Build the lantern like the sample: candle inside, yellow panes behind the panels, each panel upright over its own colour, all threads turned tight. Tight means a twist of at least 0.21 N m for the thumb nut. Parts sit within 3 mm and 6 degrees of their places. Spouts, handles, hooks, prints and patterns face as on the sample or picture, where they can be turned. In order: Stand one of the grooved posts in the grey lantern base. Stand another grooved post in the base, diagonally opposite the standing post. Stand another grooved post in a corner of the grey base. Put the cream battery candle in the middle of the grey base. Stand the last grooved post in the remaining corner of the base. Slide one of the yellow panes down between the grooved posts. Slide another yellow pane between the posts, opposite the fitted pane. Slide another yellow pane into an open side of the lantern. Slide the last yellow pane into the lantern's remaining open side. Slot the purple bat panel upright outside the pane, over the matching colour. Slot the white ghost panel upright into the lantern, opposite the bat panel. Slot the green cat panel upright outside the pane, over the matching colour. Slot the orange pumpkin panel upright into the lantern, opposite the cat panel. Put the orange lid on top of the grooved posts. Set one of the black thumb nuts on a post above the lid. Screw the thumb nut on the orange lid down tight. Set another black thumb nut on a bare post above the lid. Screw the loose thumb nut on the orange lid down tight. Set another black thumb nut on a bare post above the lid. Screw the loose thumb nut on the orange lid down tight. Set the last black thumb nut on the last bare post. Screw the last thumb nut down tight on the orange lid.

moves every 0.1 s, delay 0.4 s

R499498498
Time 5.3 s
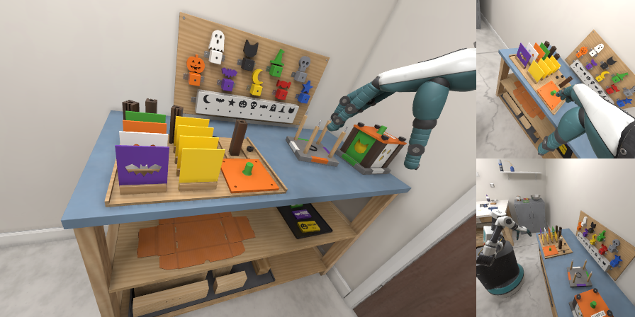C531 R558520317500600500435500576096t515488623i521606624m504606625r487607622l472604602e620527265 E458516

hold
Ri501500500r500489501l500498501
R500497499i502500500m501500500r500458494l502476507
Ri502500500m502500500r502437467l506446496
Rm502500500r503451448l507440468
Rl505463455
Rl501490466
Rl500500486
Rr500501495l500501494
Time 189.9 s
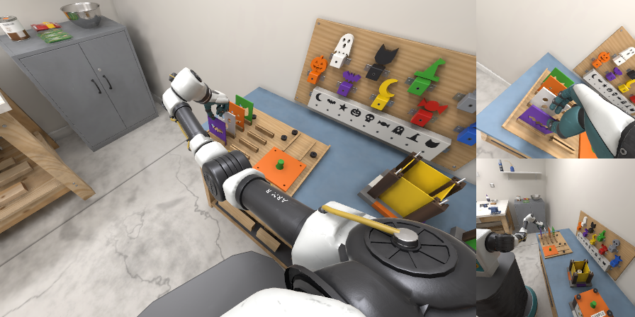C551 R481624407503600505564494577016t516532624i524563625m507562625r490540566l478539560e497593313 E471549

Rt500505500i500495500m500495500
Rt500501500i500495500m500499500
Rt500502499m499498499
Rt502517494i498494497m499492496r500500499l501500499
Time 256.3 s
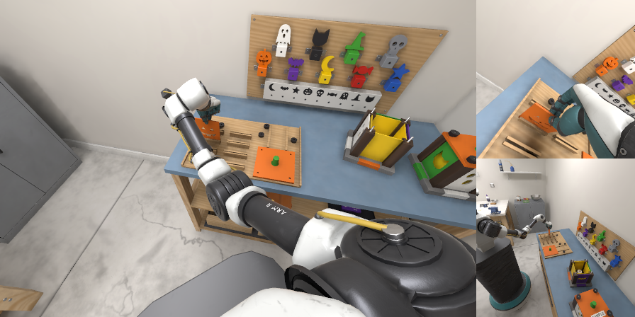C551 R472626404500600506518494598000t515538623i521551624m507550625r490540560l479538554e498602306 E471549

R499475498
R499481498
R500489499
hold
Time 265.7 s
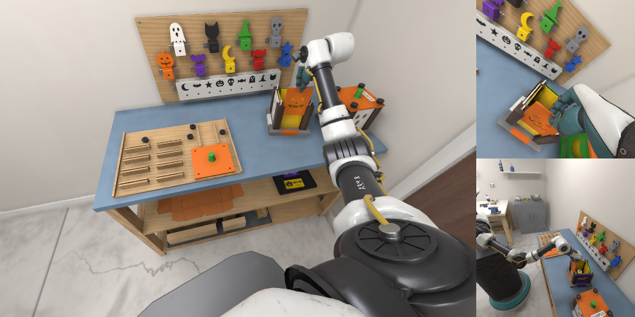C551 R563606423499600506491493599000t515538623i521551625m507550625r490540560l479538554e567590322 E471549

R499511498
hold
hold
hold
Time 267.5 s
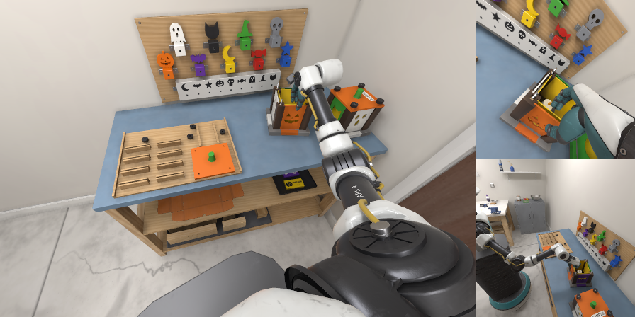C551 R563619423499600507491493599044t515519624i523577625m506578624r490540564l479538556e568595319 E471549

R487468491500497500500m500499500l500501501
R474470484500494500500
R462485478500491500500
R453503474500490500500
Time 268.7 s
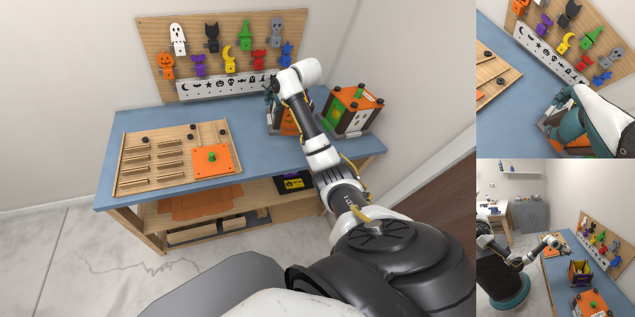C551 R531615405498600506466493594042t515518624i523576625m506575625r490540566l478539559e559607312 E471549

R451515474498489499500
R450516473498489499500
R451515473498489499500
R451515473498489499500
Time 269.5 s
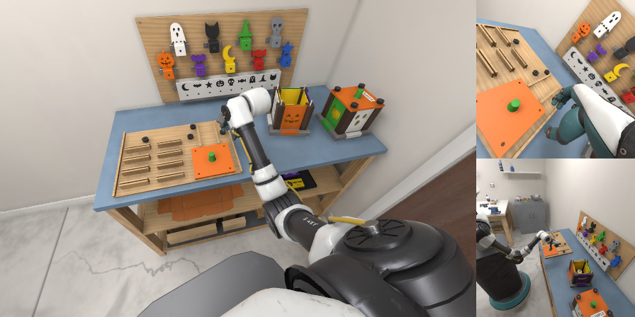C551 R490629384499600502439498579042t515518624i523576625m506575625r490540566l478539559e526620298 E471549

R497512497
R500509499
R500504499
R499502499
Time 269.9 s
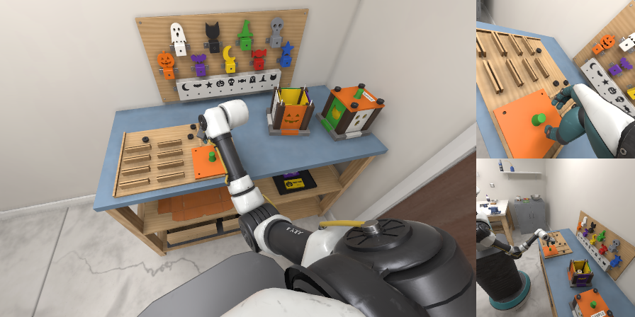C551 R478636377500600500431500572042t515518624i523576625m506575625r490540566l478539559e517621293 E471549

hold
hold
hold
R500504499t500504500i500496500m500496500
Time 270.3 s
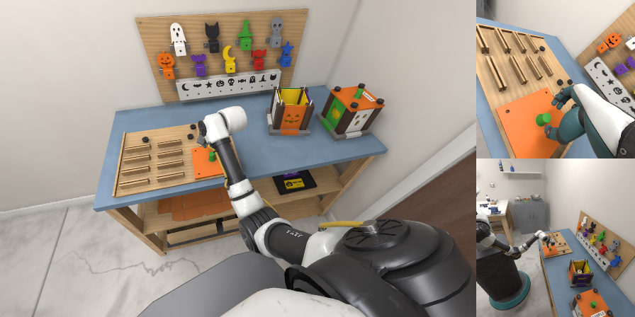C551 R477639377499600500430500572042t515518624i523576625m506575625r490540566l478539559e518622292 E471549

R500511499500501499500
R499515498m500495500
R499515498t500503500i500497500m500496500
R500514499m500496500
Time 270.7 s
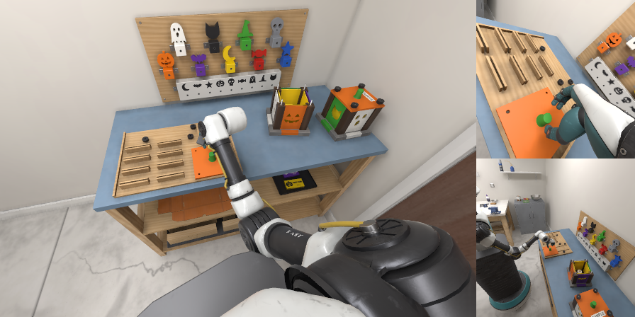C551 R477641377499600500430499572041t515519624i523575625m506574625r490540566l478539559e518622292 E471549

R500511499t500503500i500497500m500496500
R500506499t500503500i500497500m500496500
Rt500503500m500496500
Rt500503500i500497500m500495500
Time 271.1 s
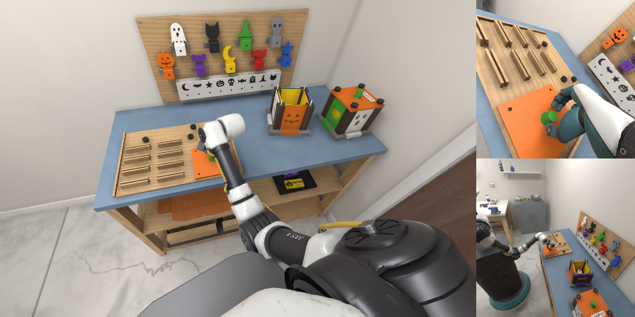C551 R477647377500600500431500572031t515523624i523570625m506568625r490540566l478539559e518623290 E471549

Rt500503500i500497500m500495500
Rt500503500m500495500
Rt499503501i500497501m500501500
Rt499499500
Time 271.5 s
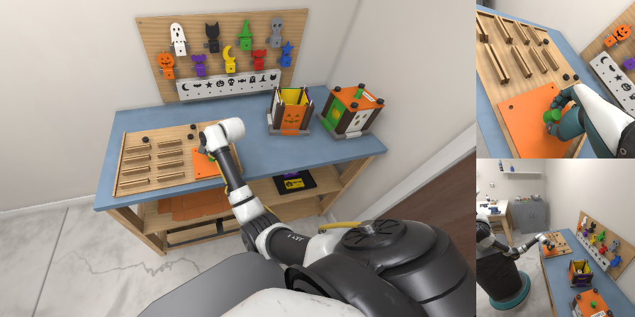C551 R477649377500600500431500572024t515526624i523567625m506563625r490540566l478539559e519624289 E471549

Ri500496500
Ri500494500
Rt500499500i500494500
R499498499t501507499i500497499m500497499
Rt501515497i499496498m500494498r500500497l501500498
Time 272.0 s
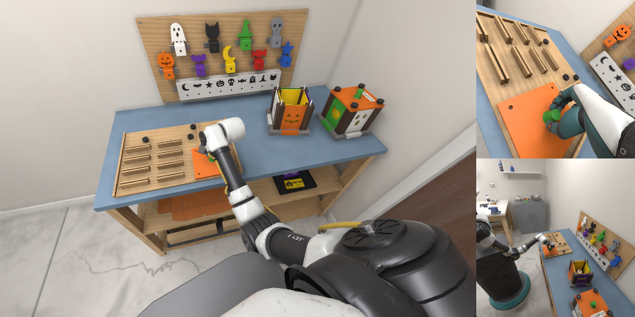C551 R477649377500600500431500572021t515527625i523563626m506563626r490540566l478539559e519624289 E471549

Rt502518495i499495497m499493497
Rt502517495i498492497m499493497r500500497l501501497
Rt502519494i498490496m499491496r500500497
Rt502521493i498488496m500489496l501500498
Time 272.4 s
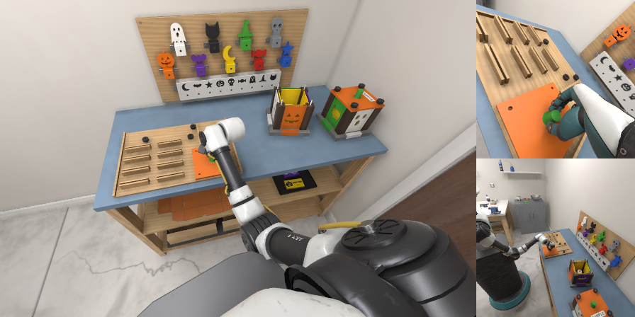C551 R477649377500600500431500572019t515527624i524560626m506562625r490540566l478539559e519624289 E471549

Rr500500497l500500498
Rt502522492i498487495m500489495l501498499
hold
hold
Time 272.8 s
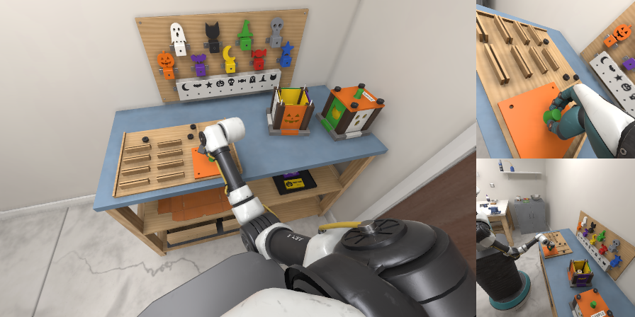C551 R477649377500600500431500572016t515530624i524561625m506561625r490540562l479540556e519624289 E471549

Rt502523492i498488496
hold
hold
hold
hold
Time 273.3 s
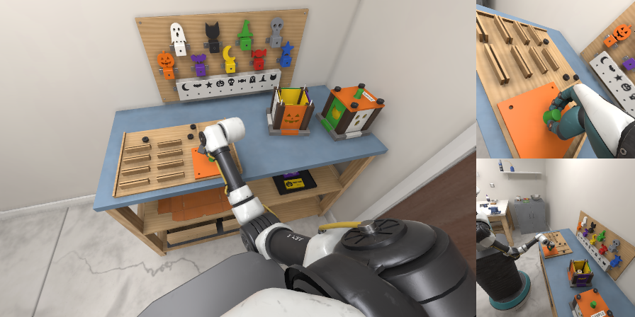C551 R477649377500600500431500572015t515530624i524560625m506561625r490540560l480538555e518624289 E471549

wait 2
R500487499
R500476499
R500472499
R499476498
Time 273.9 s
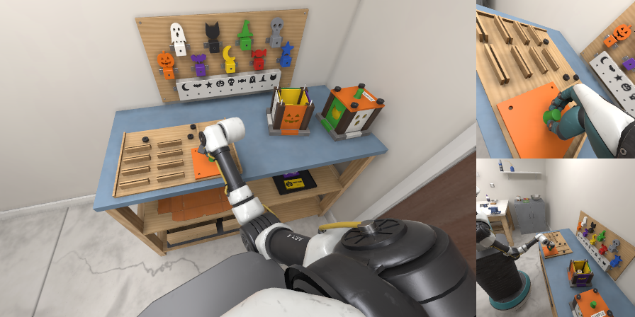C551 R477649377500600500431500572015t515530624i524560625m506561625r490540560l480538555e518624289 E471549

R499484498
hold
hold
hold
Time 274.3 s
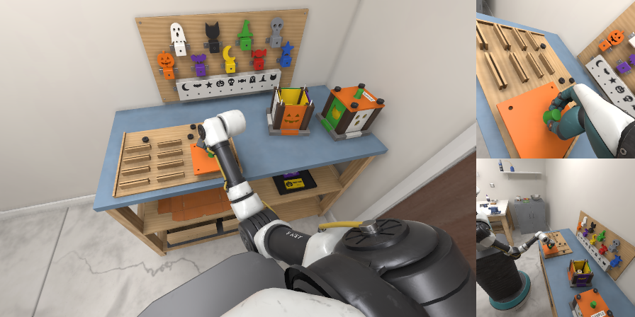C551 R477640377500600500431500572015t515530624i524560625m506561625r490540560l480538555e517622291 E471549

hold
R500498499
B506499497
B516496492
B527493486
B534491483
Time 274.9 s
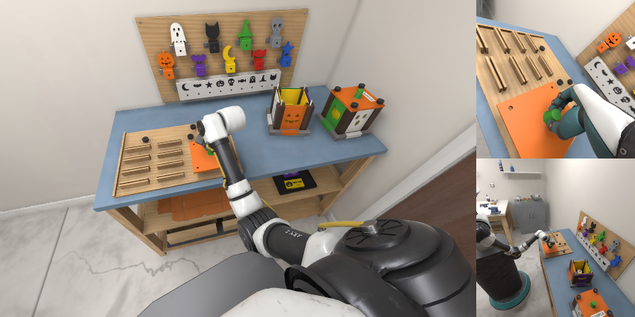C551 R477639377500600500431500572015t515530624i524560625m506561625r490540560l480538555e517622292 E471549

B538491482
B537491482
B532492484
B522495488
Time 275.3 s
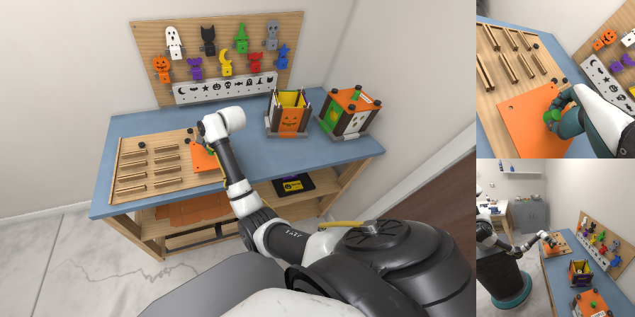C551 R477639378500600500431500572015t515530624i524560625m506561625r490540560l480538555e517622293 E471549

B511498494
hold
hold
hold
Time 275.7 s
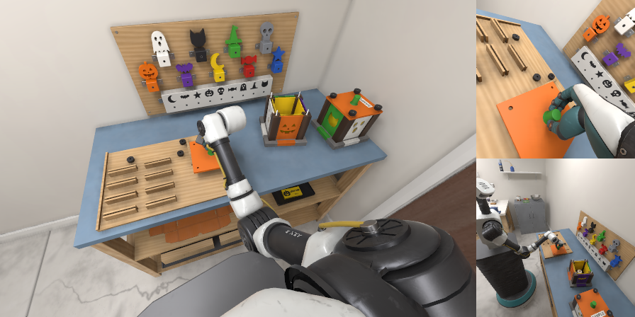C551 R477639376500600500431501572015t515530624i524560625m506561625r490540560l480538555e517622290 E471549

hold
hold
hold
hold
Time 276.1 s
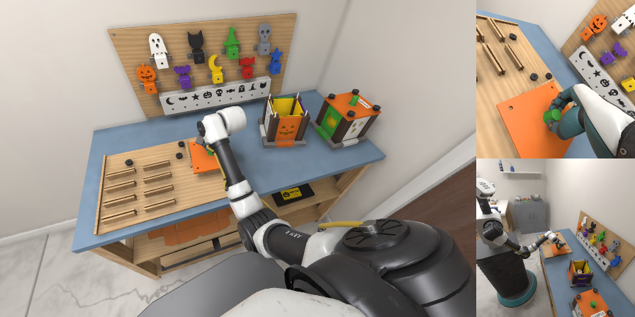C551 R477639377500600500431500572015t515530624i524560625m506561625r490540560l480538555e517622292 E471549

hold
hold
hold
R500488499
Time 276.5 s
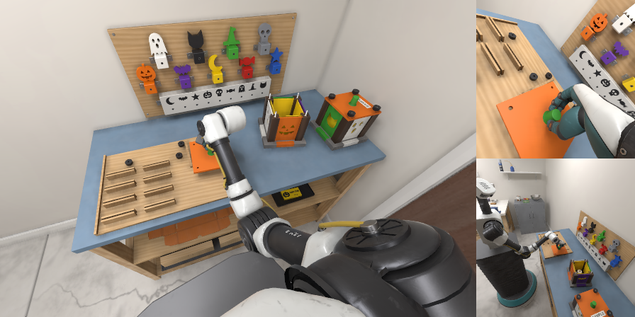C551 R477639377500600500431500572015t515530624i524560625m506561625r490540560l480538555e517622292 E471549

R500475499
R500461499
R501454499
R506448503
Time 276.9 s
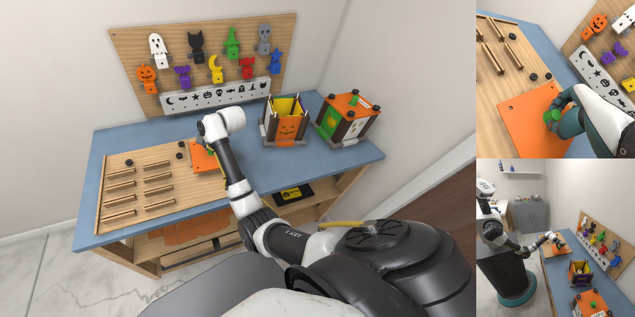C551 R477638377500600500431500572015t515530624i524560625m506561625r490540560l480538555e517622292 E471549

R514448507500501500500
R525457514500502500500
R535468519500502500500
R543479523500503500500
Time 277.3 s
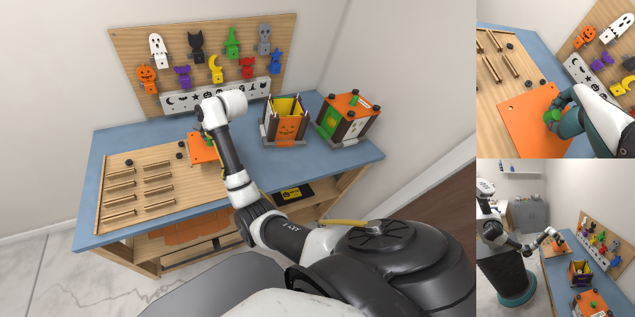C551 R478621377500600500431500572015t515530624i524560625m506561625r490540560l480538555e514617299 E471549

R546487525500503500500
R547491526500503500500
R545492525500503500500
R546492525500503500500
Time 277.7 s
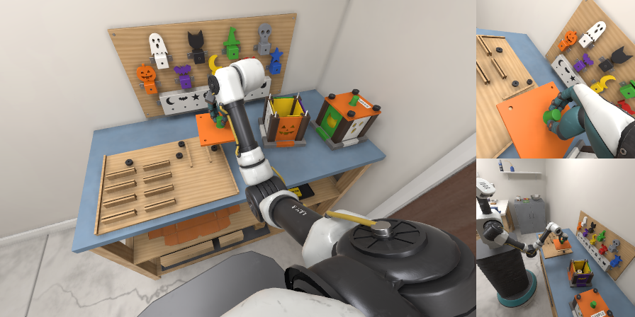C551 R491607385500600500433500575015t515530624i524560625m506561625r490540560l480538555e526610311 E471549

R546492525500503500500
R547492526501503500500
R546492526501504500500
R546492525
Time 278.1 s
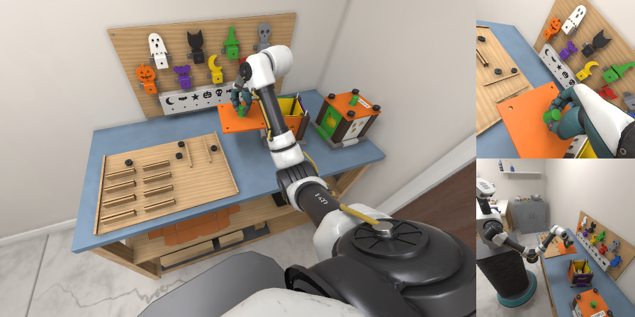C551 R511605396500600499437501577015t515530624i524560625m506561625r490540560l480538555e545604318 E471549

R546492525500503500500
R545492525500503500500
R544492524501503500500
R537495520501503500500
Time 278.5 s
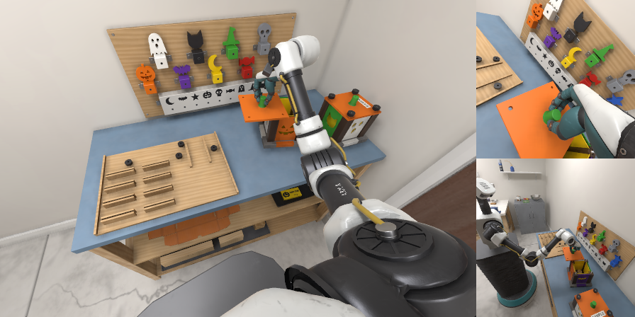C551 R530602408500600499440500580015t515530624i524560625m506561625r490540560l480538555e558594322 E471549

R530498515
R517504508
R507508502
R501508499
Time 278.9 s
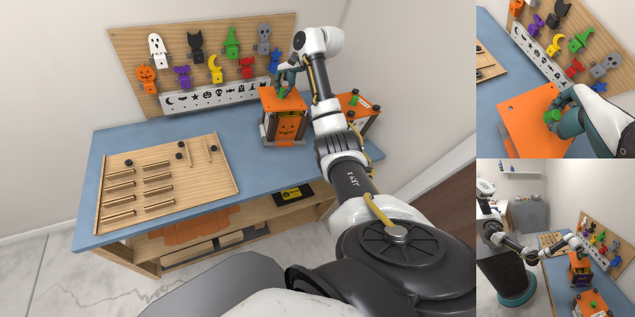C551 R548600418499600499444500583015t515530624i524560625m506561625r490540560l480538555e562584327 E471549

R499505498
R499503498500501500500
R499501498
R500499498
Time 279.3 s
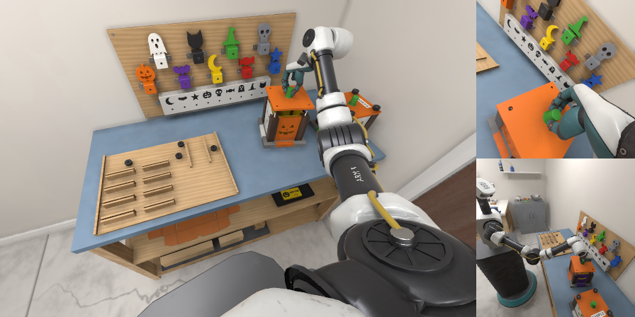C551 R553604421499600500444500583015t515530624i524560625m506561625r490540560l480538555e562582327 E471549

hold
hold
R499497498
hold
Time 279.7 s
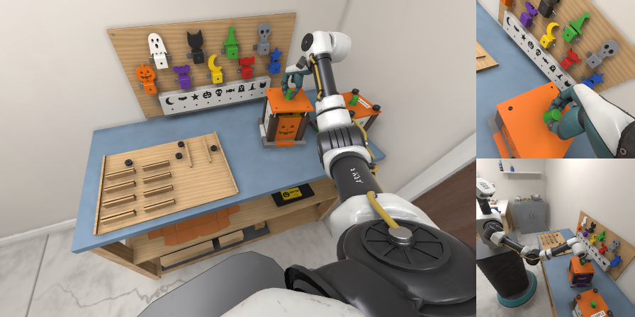C551 R553606421499600499445500583015t515530624i524560625m506561625r490540560l480538555e562583327 E471549

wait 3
R499498498
R499499498
R500499498500501500500
R500499498
R500499498
R499500498501500499500
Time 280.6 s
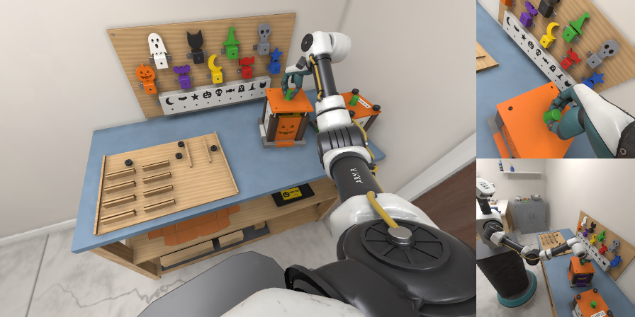C551 R553606421499600499445500583015t515530624i524560625m506561625r490540560l480538555e562583327 E471549

R499502498
R499503498
R500504498
R500504498
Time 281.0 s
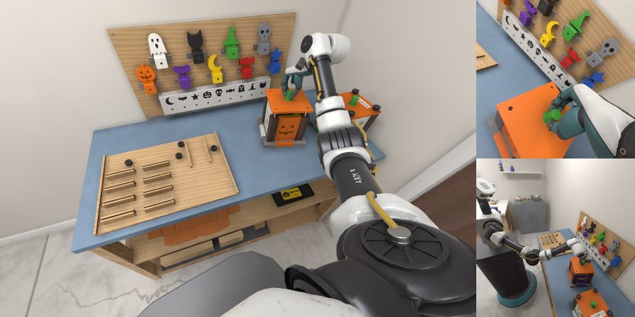C551 R553607421500600500446500584015t515530624i524560625m506561625r490540560l480538555e562584327 E471549

R500504498
R499503498
R499503498
R499503498
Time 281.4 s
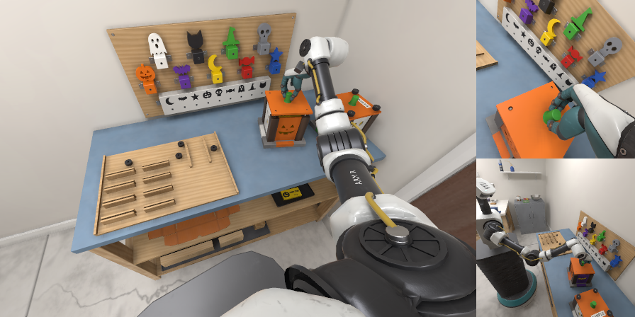C551 R553609421500600500445500584015t515530624i524560625m506561625r490540560l480538555e562585326 E471549

R500503498
R500503498
R500501498
R499499498
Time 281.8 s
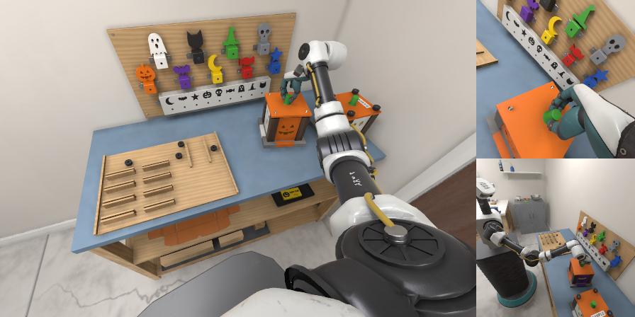C551 R553612421500600500446500584015t515530624i524560625m506561625r490540560l480538555e562586326 E471549

hold
hold
R499500498t501514496i499493498m500493497l500499500
Rt500502500i500499500m500499500l499500500
Rt500498500i500502500m500502500l500501500
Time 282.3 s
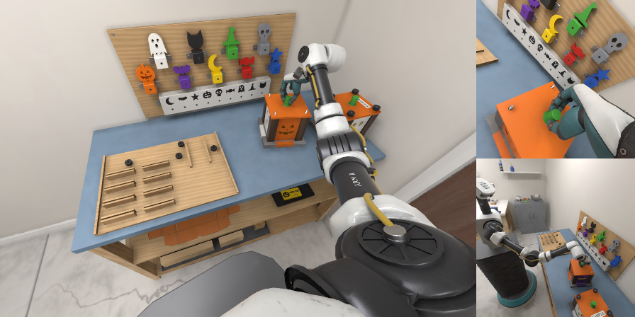C551 R553613421500600500446500584016t515529624i525560625m506561625r490540560l479538555e562587326 E471549

Rt500497500i500504500m500504500l501500500
Rt500493500i500510500m500508500r500500501l501500501
Rt501486500i499515500m500514500r500500503l500500503
Rt501491500m500511500r500500504
R500497498t500496500i499506500m500506500r500500504l500501503
Rr500500502l500501502
Rt500501500r500500502
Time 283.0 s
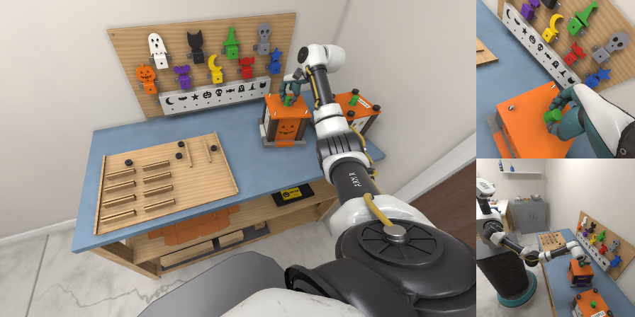C551 R553614421500600500445500584029t514524624i525568626m506568625r490540560l479538555e562587325 E471549

R500494499l500500501
R499484498
R494477496r500500501
R481478490
